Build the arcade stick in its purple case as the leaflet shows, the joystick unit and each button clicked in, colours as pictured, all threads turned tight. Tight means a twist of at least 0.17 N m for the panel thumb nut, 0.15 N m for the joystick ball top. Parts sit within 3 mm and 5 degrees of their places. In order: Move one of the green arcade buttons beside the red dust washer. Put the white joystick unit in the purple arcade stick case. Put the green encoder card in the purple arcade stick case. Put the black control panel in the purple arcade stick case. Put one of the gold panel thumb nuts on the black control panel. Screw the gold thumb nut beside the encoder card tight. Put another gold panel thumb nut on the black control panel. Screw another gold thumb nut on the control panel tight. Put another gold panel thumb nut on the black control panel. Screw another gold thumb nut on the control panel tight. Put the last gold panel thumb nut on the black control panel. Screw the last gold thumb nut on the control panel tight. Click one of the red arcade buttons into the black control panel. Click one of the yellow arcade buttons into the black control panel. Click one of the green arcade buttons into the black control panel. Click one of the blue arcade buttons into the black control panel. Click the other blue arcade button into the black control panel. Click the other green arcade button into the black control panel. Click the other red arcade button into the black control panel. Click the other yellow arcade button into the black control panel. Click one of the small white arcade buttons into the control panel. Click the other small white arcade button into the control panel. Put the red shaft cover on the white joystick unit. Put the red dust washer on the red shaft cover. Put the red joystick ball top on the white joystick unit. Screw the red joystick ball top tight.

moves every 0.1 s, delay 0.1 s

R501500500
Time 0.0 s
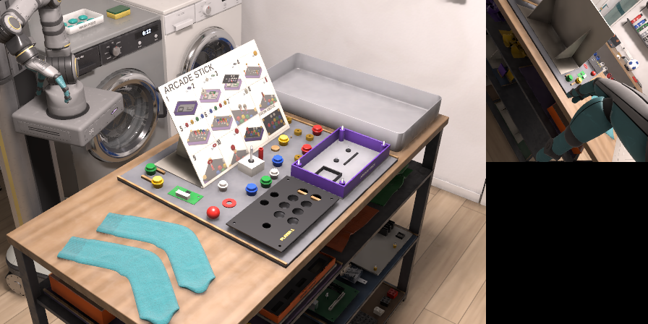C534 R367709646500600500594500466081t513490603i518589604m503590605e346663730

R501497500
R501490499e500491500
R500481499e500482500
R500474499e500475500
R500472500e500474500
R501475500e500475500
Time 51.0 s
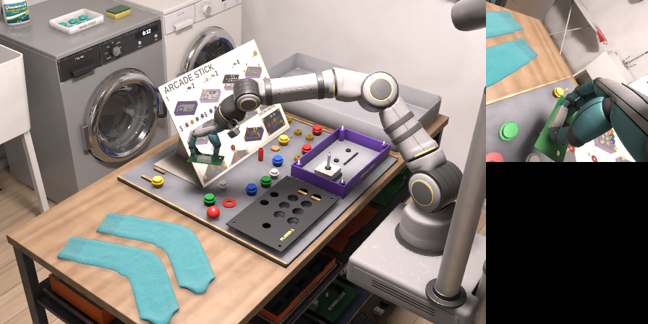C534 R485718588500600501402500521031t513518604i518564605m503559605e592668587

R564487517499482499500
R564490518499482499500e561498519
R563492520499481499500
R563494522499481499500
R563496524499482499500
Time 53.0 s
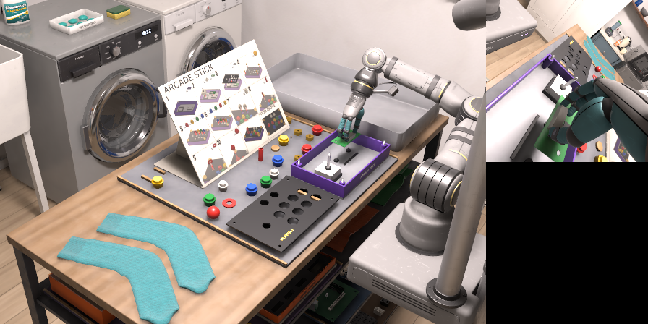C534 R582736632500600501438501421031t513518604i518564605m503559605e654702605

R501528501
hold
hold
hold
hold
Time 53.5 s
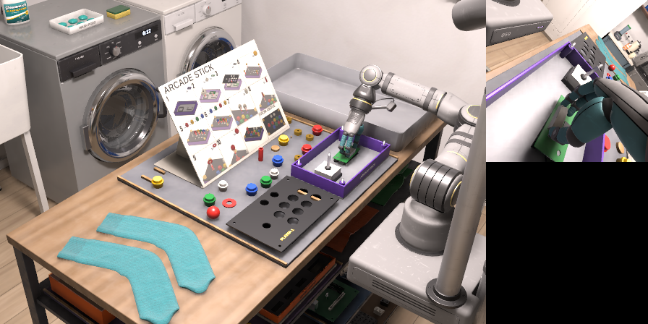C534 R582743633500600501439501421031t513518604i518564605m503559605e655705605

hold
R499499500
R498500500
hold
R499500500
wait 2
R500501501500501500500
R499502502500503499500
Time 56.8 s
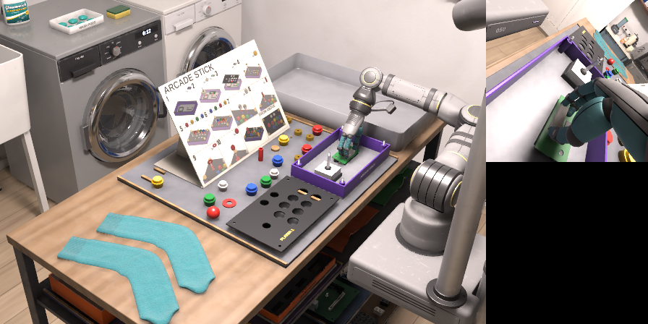C534 R582745633501600501434502425031t513517604i518564606m504558605e655705605

R500501501
R500502501
R499503501
R499505500
hold
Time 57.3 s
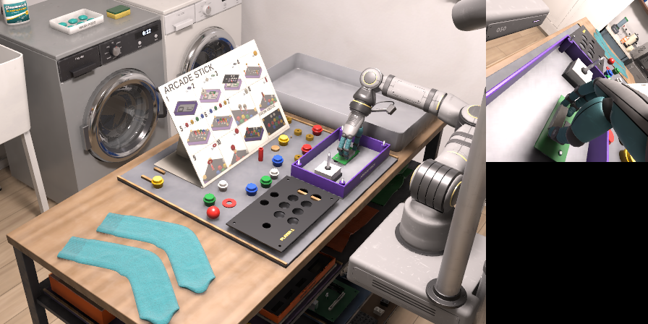C534 R582746634501600501434502425031t513517604i518564606m504558605e655705605

hold
hold
R499498500
R499495500
R499491500e500500500
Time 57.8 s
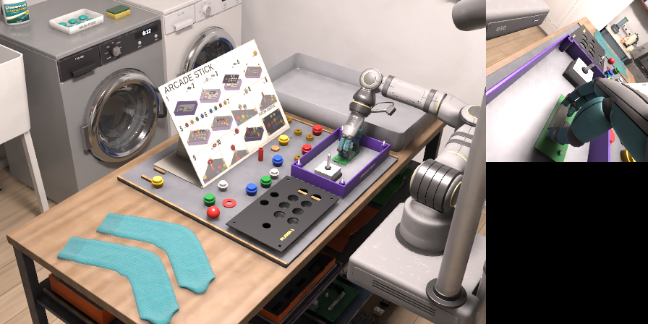C534 R582745633501600501434502425031t513517604i518564605m504558605e655705605

R500490500
hold
hold
R499499500
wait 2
R499501501497500497500
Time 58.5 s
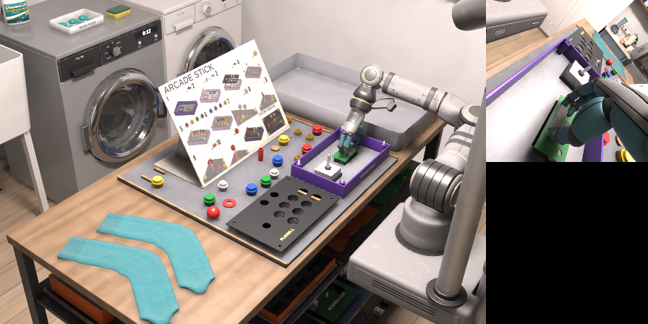C534 R582743633501600501434502425031t513517604i518564605m504558605e655705605

R499503502495501494500
R499504502495501494500
R500503501
R500502500
R500501501
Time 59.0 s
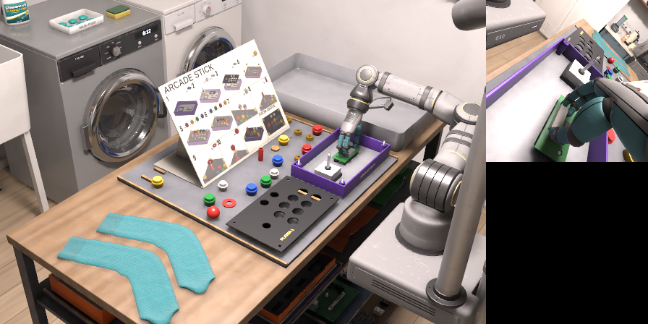C534 R582744634507600496434502425031t513517604i518564605m504558605e652704607

R499501501
hold
R498500500
hold
R499500499
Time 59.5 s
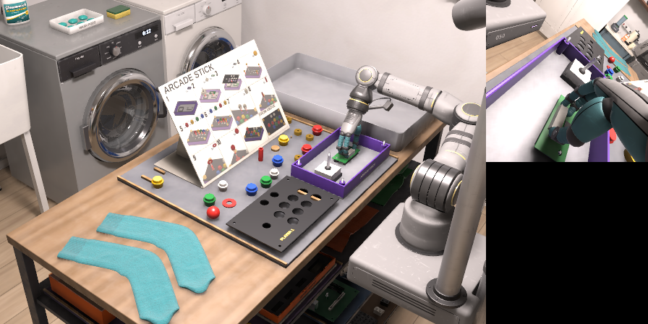C534 R582745634507600496434502425031t513518604i518564605m504558605e652704607

hold
R500501499
R500501500
hold
R500500501
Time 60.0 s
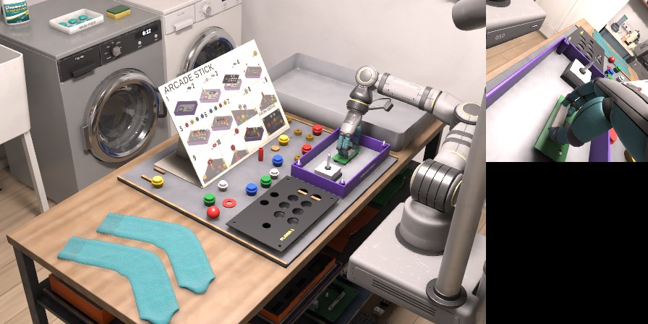C534 R582745634507600496434502425031t513518604i518564605m504558605e652704607

R500502501
R499504501
R499504500
Rt504521494i498481495m500501500
hold
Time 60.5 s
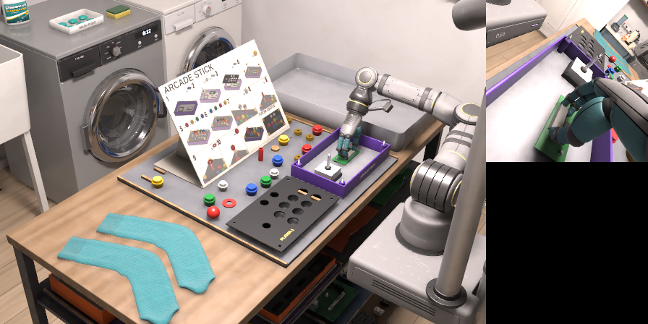C534 R582746634507600496434502425031t513518604i518564605m504558605e652705607

hold
Rt502511498i499490498
Rt499500500i501500500m500499500
Rt500499500i501501500m500501500
Rt500498500i500501500m500502500
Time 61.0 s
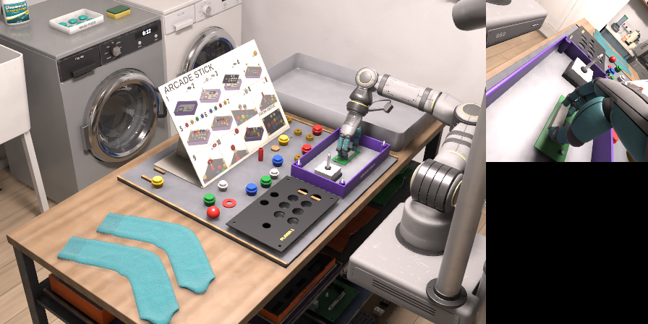C534 R582746634507600496434502425033t513517604i518566605m503558605e652705607

Rt500498500i500501500m500503500
Rt500497500i500502500m500504500
Rt500492500i500508500m500512500
Rt500492500
Ri500504500
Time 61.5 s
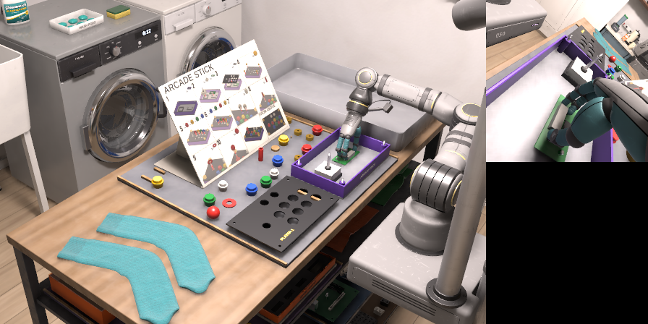C534 R582746634507600496434502425045t513511605i518571606m503566605e652705607

Rt500497500i500499500
hold
hold
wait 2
Re499492499
Re496474496
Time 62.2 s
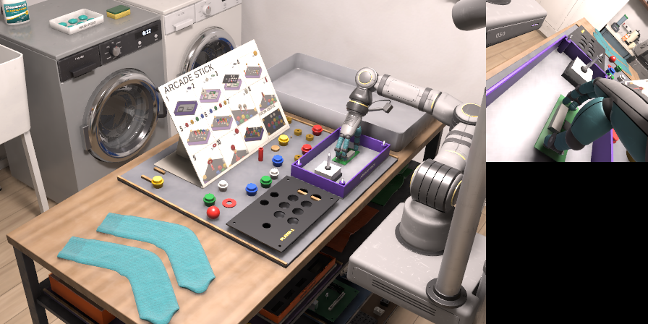C534 R582746634507600496434502425052t513507604i518572606m503572605e652704607

Re491457492
R500500500e486450490
R500500500500500500500e481451488
Re477455488
Re473459488
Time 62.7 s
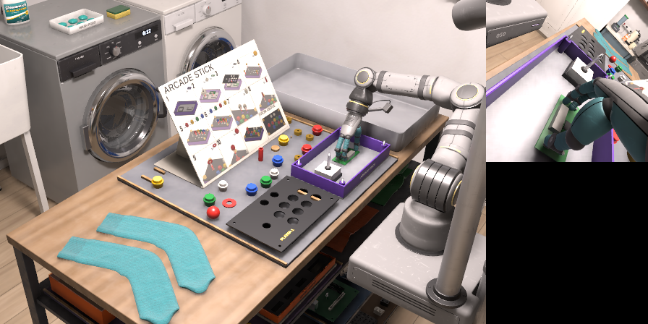C534 R582746634508600496434502425052t513507604i518572606m503572605e646685602

Re470463488
Re468467488
Re466472488
Re466476488
Re466480489
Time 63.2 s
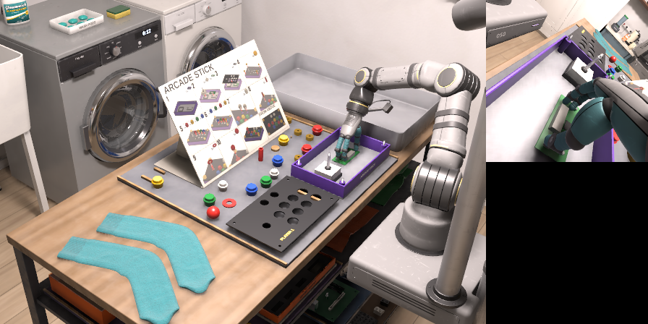C534 R582746634507600496434502425052t513507604i518572606m503572605e632670597

Re467484490
Re468487491
Re469490491
Re472493493
R500500501
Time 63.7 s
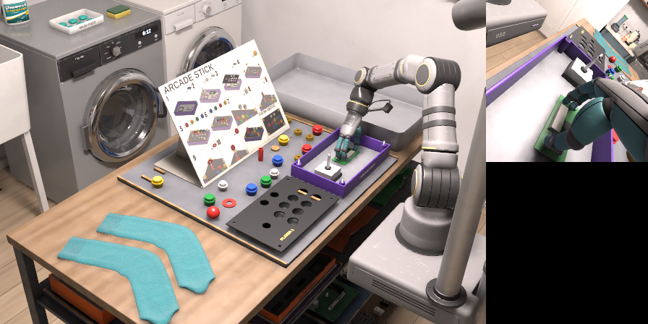C534 R581746634507600496434502425052t513507604i518572606m503572605e619665592

hold
hold
R501500500
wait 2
R500494500
R500484500i500501500
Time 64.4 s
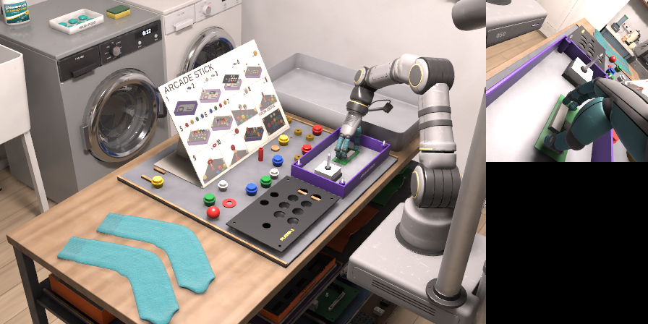C534 R582746634507600496434502425052t513507604i518572606m503572605e617664592

R493474500500507500500t500494500i500506500m500506501
R483468499500519500500
R470471495500532501500m500506500
R460478491501540501500
R455487486501544501500
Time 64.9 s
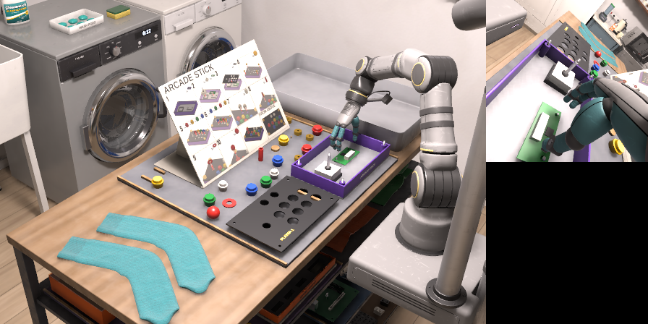C534 R575735633506600495417502444064t513501605i518577606m503578605e616658583

R453492483501546501500
R454495479501547501500
R454497476501547501500
R456498472502546500500
R459499470502546500500
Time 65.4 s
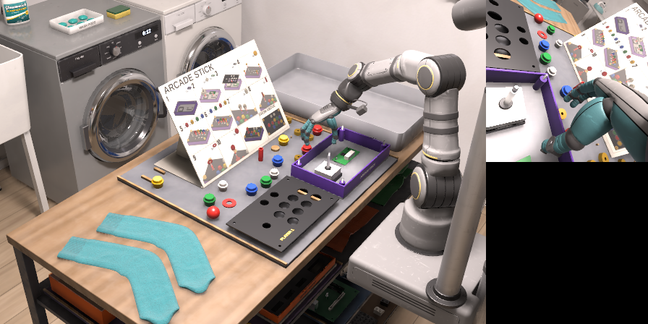C534 R552732623501600494402502518065t513501605i518577606m503579605e614651563

R464500469502543500500
R470500471501538501500
R474499474501534501500
R476499474501532501500e492501475
R478499471501533500500e485503471
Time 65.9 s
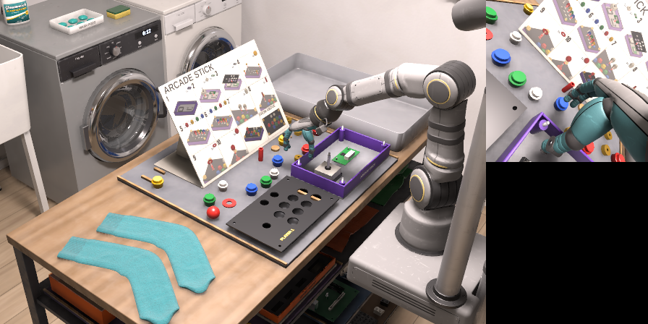C534 R540732611499600496424502565065t513501605i518577606m503579605e614650550

R480501468501535500500e477506463
R480502462501539500500e470513451
R482503457501543500500e464522442
R487506451500545499500e464530439
R492507448500546499500e469534445
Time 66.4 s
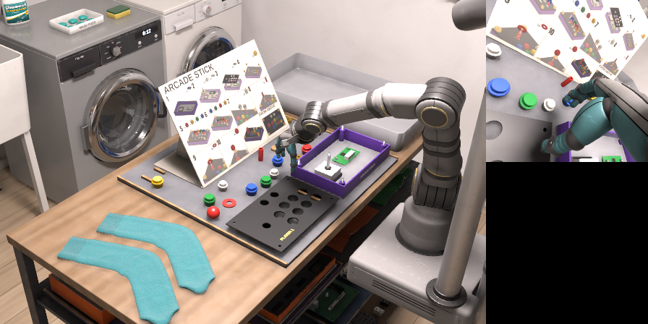C534 R532733595498600500472500596065t513501605i518577606m503579605e601657528

R499507448499546499500
R504506450499546499500
R506505457499539499500
R507504467499530499500
R505502481499518500500
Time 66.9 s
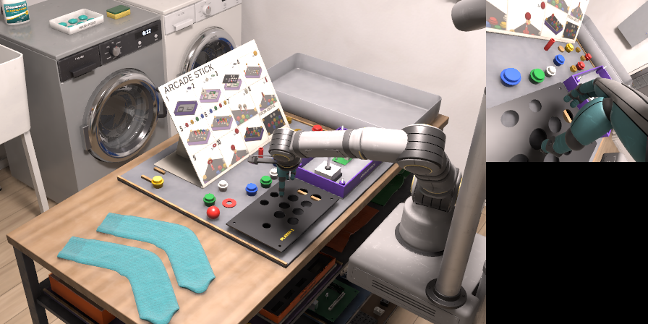C534 R532736574500600501538499593065t513501605i518577606m503579605e592670512

R503500492499509500500
hold
hold
hold
hold
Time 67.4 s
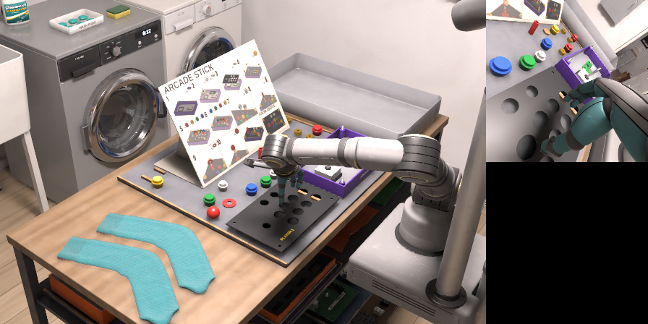C534 R533736570500600500548500588065t513501605i518577606m503579605e591671512

hold
R500500502
hold
hold
R501499502
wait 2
R500500501
Rt500499500i499502500m500496500
Rt500496500i498506500m500482494
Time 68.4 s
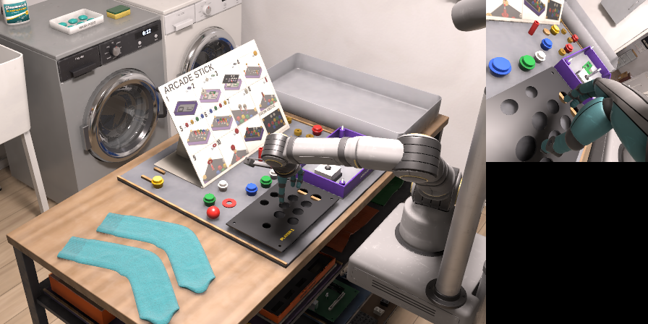C534 R533736570500600500548500588065t513501605i518578606m503578605e591671512

Rt500492500i496509499m501463477
Rt500490499i496509498m502463463
Rm501476467
Ri498503499m500492479
Rm501498493
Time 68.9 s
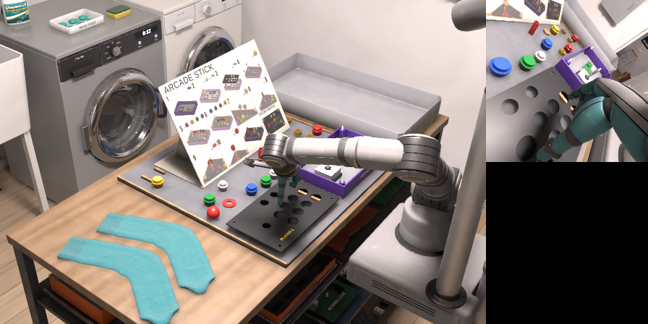C534 R533736570500600500548500588060t513490604i514589604m505537567e591671512

Rm500500495
Rt500501501i499493502
R500505502t500507501i499490501
R500510502t500506501i500494501
R500515503t500506501i500494501m500500499
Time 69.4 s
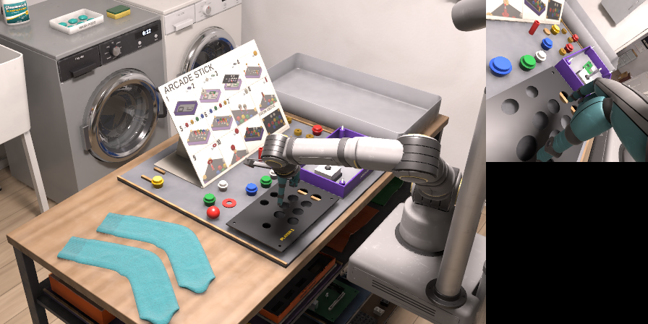C534 R533738570500600500548500588052t513494604i512580605m505537562e591672512

R499516502t500502500i500498500m501500500
R499516502t500502500
R499516502t500502500
R500516502t500502499
R500516502t499500500i500499500
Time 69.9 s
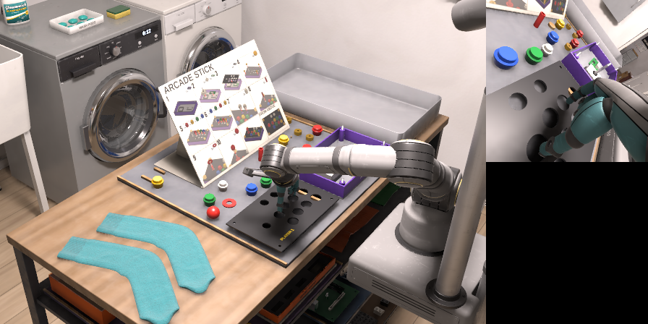C534 R533745571500600500548500588047t513498605i512578605m506537562e588674511

R501511501t500505501i500493501m500500499
Rt500501500i501500500m499500500
Rt500505500i500496500m500500499
R500500501t500498499i500502499m500500501
Rt500502500i500497500
Rt500502500i500496500
